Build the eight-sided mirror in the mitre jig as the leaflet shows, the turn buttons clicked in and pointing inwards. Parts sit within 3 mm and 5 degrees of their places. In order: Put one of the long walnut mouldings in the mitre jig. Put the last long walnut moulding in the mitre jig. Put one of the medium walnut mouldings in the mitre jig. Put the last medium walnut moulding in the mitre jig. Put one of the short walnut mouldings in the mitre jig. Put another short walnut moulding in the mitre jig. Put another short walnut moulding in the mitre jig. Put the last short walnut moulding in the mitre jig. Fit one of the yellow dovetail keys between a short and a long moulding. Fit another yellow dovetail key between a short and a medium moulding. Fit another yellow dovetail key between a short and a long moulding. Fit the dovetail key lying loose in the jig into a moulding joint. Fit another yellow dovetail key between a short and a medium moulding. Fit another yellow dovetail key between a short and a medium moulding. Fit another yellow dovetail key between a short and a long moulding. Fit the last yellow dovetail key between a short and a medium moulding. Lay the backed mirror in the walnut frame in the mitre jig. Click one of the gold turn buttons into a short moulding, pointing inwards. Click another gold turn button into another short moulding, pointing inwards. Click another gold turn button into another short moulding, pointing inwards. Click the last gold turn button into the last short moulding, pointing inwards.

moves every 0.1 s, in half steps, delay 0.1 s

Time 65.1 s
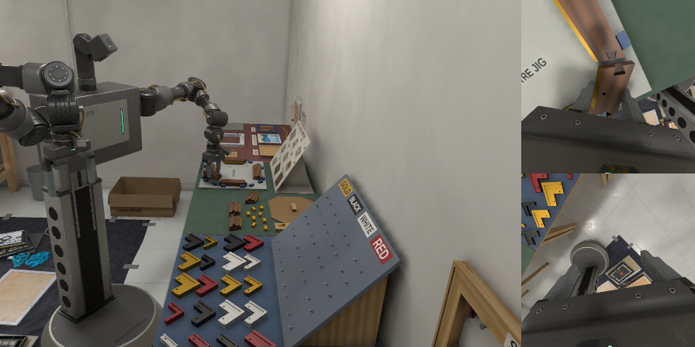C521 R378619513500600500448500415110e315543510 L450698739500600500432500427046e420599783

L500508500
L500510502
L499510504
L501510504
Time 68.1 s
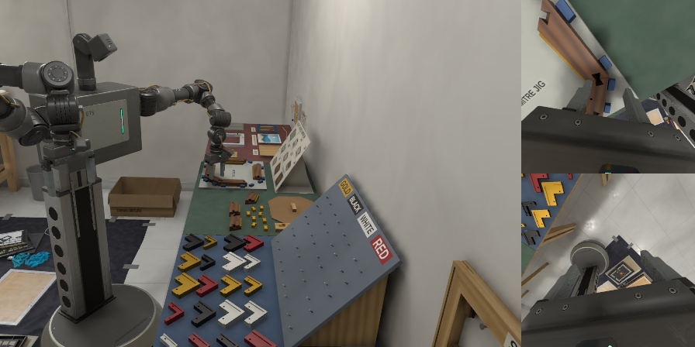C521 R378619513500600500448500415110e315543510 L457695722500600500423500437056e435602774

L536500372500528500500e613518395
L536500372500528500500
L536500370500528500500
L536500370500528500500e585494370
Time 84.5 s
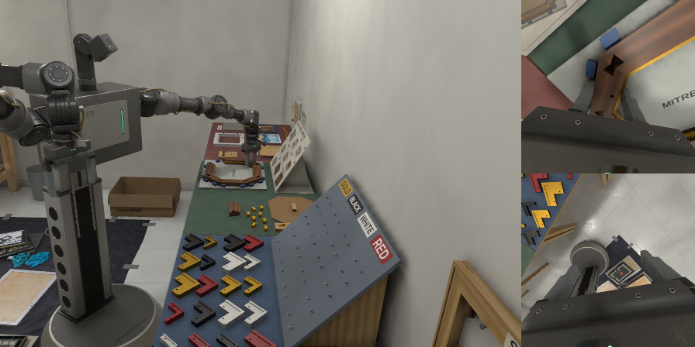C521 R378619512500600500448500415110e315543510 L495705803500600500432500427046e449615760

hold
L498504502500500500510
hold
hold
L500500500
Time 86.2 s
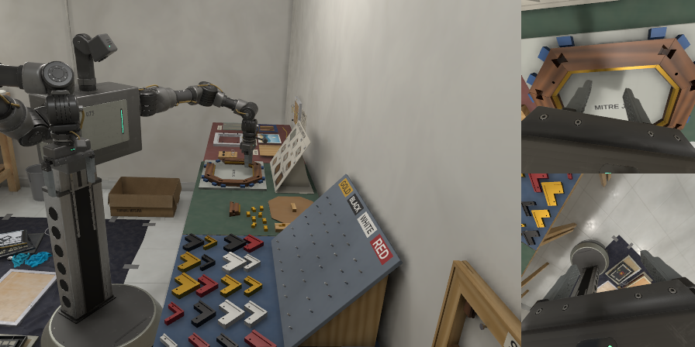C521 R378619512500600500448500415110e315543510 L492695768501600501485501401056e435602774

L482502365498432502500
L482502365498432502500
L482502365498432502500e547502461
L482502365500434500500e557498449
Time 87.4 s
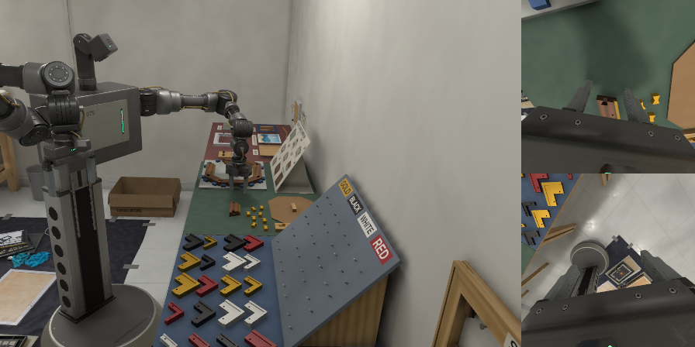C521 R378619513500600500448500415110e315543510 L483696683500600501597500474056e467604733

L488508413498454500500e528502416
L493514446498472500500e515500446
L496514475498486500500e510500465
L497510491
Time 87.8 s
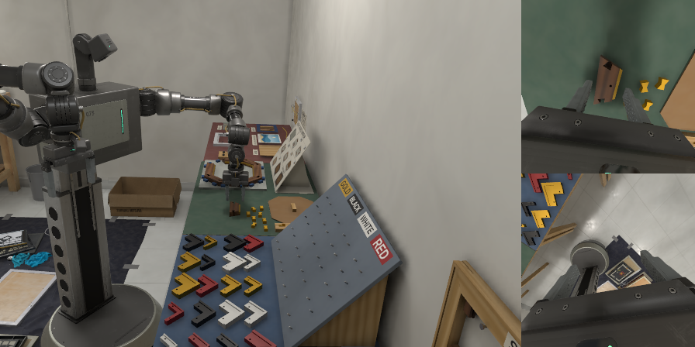C521 R378619512500600500448500415110e315543510 L481698666500600500600500503056e471604720

L498502500500498500500
hold
L498500502
hold
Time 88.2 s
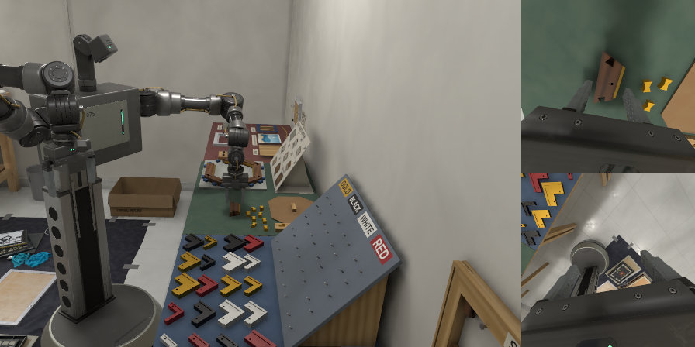C521 R378619512500600500448500415110e315543510 L481698666500600500600500504056e471604720

hold
L499500504
hold
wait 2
L500510502
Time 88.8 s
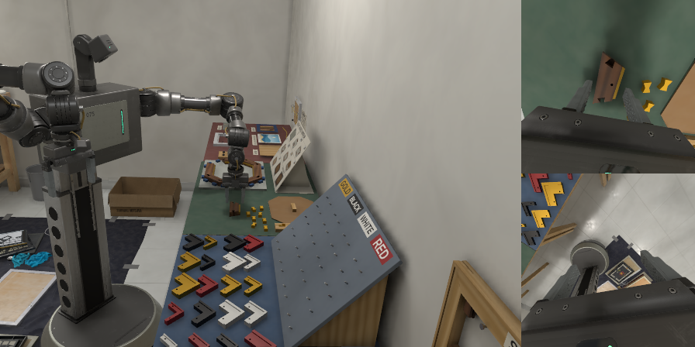C521 R378619512500600500448500415110e315543510 L481698666500600500600500504056e471604720

L500522502
L500536502
L500542500
L498538502
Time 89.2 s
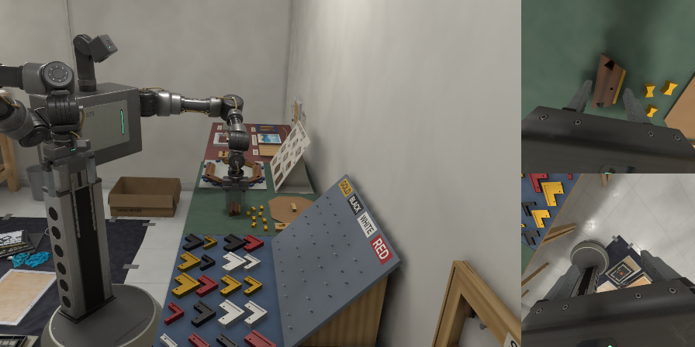C521 R378619512500600500448500415110e315543510 L481705666500600501600500504056e471608719

L498524500
L498512502
hold
hold
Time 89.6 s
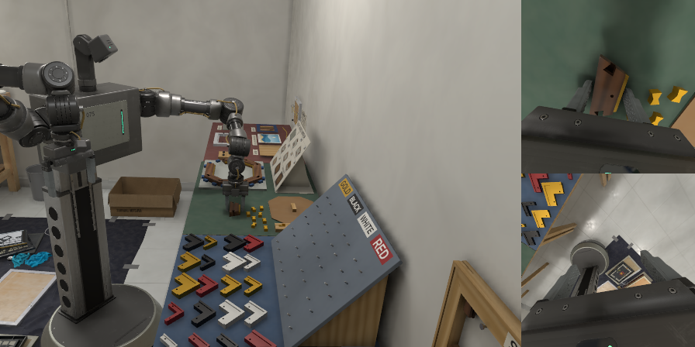C521 R378619512500600500448500415110e315543510 L481709666500600500600500504056e471610719

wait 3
L500498498
hold
hold
L498500502
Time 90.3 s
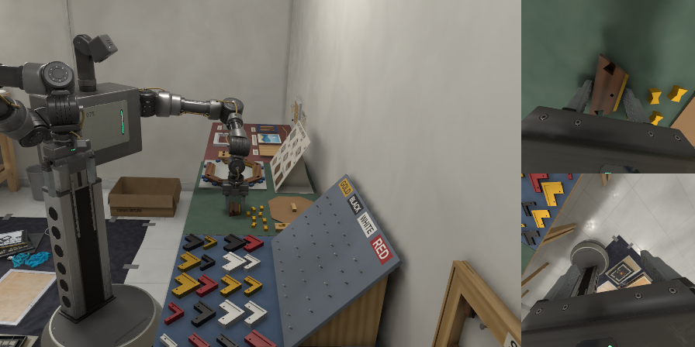C521 R378619512500600500448500415110e315543510 L481708666500600500600500504056e471610718

hold
L498500502500500500484
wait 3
L498498500
L498492500500500500492
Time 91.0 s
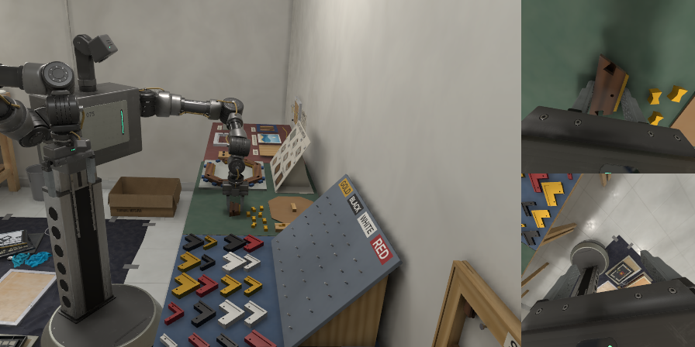C521 R378619512500600500448500415110e315543510 L481708666500600500600500504046e471610719

L498484500
L500472502
L499460508
L491452531500504500500
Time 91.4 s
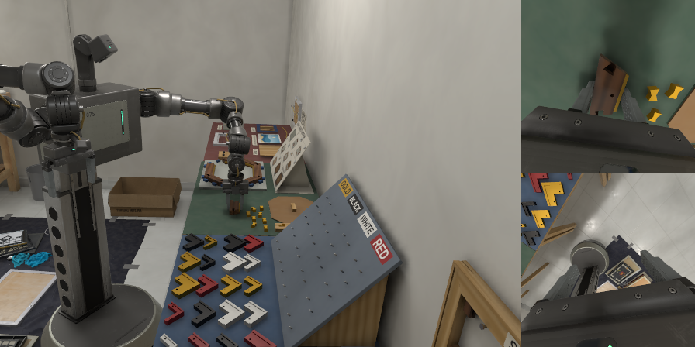C521 R378619512500600500448500415110e315543510 L481704666500600500600500504046e471607720

L484450558500510500500
L476466591500516500500
L470484615500518502500e458482606
L469496625500520502500
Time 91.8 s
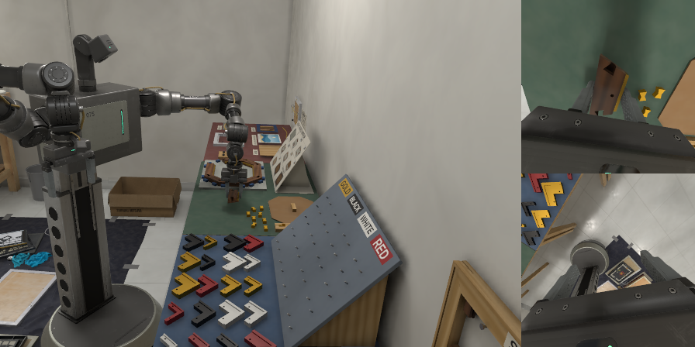C521 R378619512500600500448500415110e315543510 L478696680500600500600500496046e465602738

L468498627500520500500
L468500627500520500500
L468500627500520500500
L466500626500522500500
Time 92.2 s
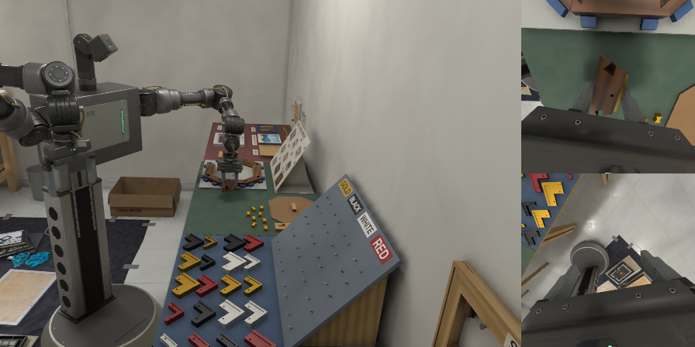C521 R378619512500600500448500415110e315543510 L471695707500600500598500481046e449602762

L466500626502522500500
L468500627502520500500
L468500627500520500500
L469500625500520498500
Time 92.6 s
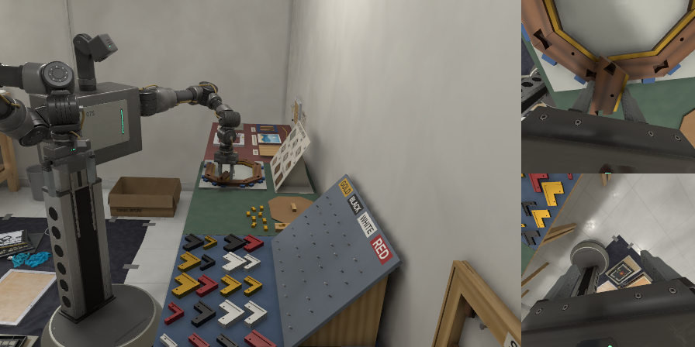C521 R378619513500600500448500415110e315543510 L465695733499600500594501466046e427602779

L469500625500520498500e405504547
L469500625500522500500
L469500625500522500500
L468500627502522500500
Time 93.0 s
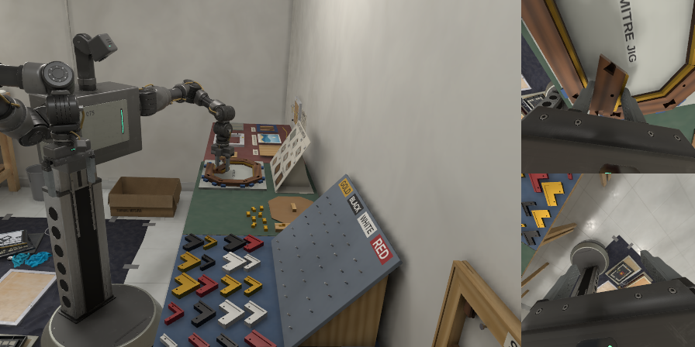C521 R378619513500600500448500415110e315543510 L457695763500600499587500451046e407602788

L468500627502520500500e440496516
L468500627500520498500
L469502623500520498500
L474504607502518498500
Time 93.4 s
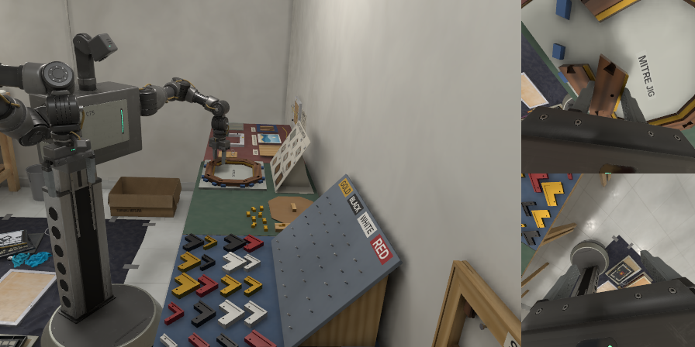C521 R378619512500600500448500415110e315543510 L451695786500600499580500440046e395600791

L479506588502516500500
L486512558502512500500
L493516531
L496510513
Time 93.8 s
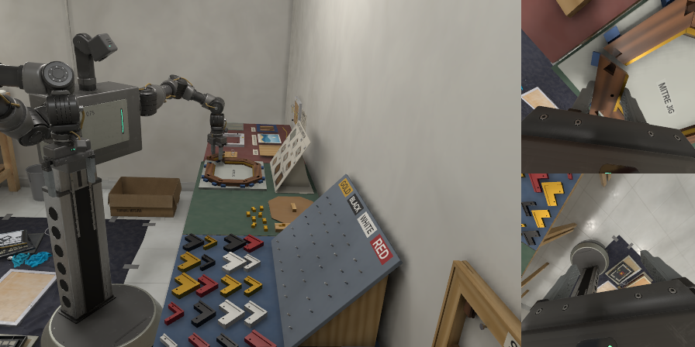C521 R378619513500600500448500415110e315543510 L448697802500600500574500433046e395598791

hold
L498500500
hold
hold
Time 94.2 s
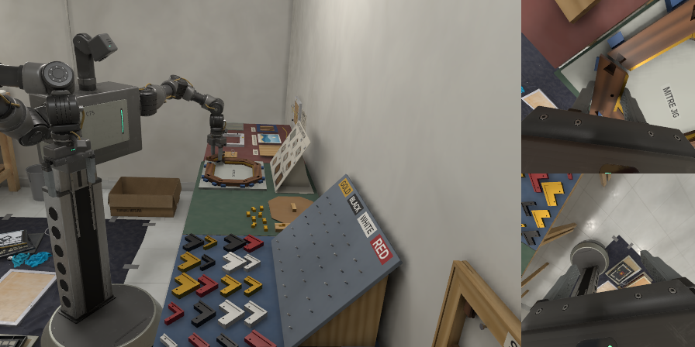C521 R378619512500600500448500415110e315543510 L447698803500600501574500433046e395599791

hold
hold
L498502498
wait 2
L500500502
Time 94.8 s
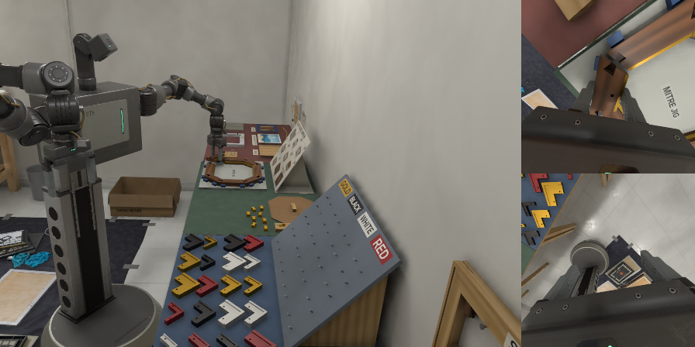C521 R378619512500600500448500415110e315543510 L447698803500600501574500433046e395599791

hold
L498502502
L498504502500502500500
L500508502e504510499
L500510502
L500510500
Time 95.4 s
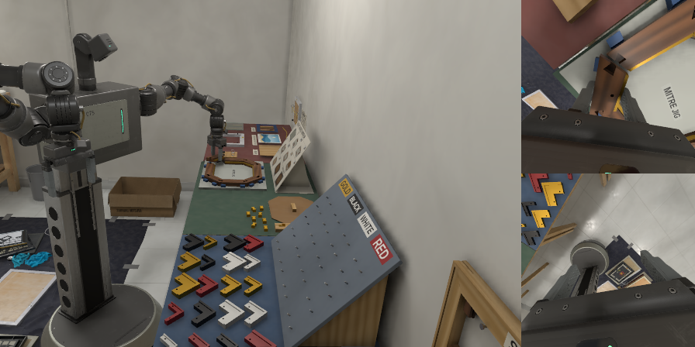C521 R378619512500600500448500415110e315543510 L448700803500600500573500432046e395600791

L503510496
L503510494
L503508496
L503508496
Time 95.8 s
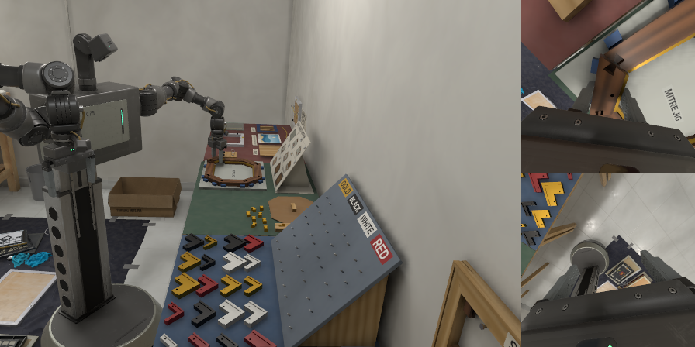C521 R378619512500600500448500415110e315543510 L448702802500600501573501432046e397601791

L502510498
L500512500
L498512500
L498512502
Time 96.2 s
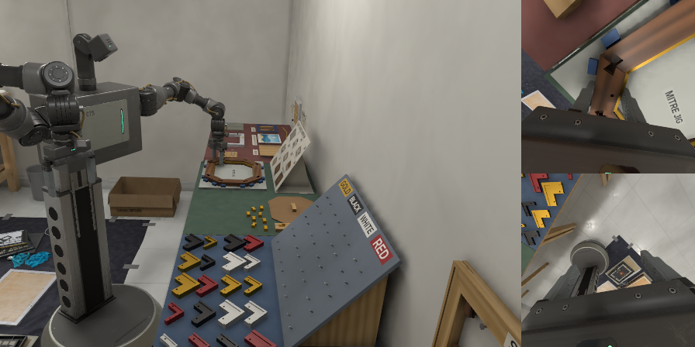C521 R378619512500600500448500415110e315543510 L449704802500600500573500432046e398602790

L498510502
L498508502
hold
hold
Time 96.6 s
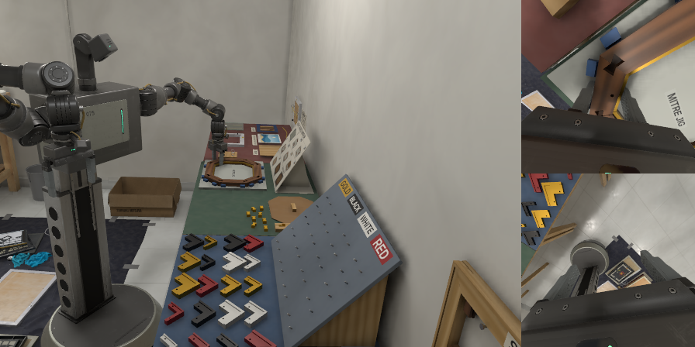C521 R378619512500600500448500415110e315543510 L449705802500600500573500432046e398602790

hold
L500502502500500500500
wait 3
L498502500500500500510
hold
hold
